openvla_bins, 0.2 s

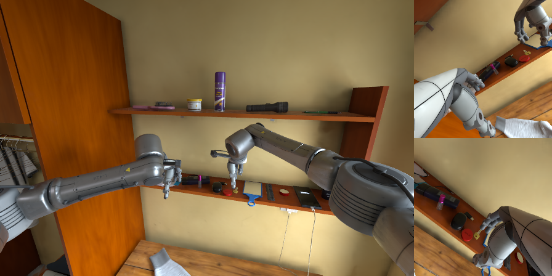R 113 185 728, 1 96 28, 19 -28 94, 59, tips 12 13 134, 25 89 136, 6 89 135, -11 43 71. L -135 190 662, 1 94 34, -16 34 -93, 91, tips 10 3 134, 25 -105 135, 7 -105 135, -11 -43 72. Camera 457, 0 -97 -26

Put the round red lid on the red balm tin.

119 136 152 128 127 128 146 128 128 128 128 128 128 128 128 128 128 128 128 128 128 128 128 128 128 255 128 132 127 128 124 127 128 125 128 128 128 128
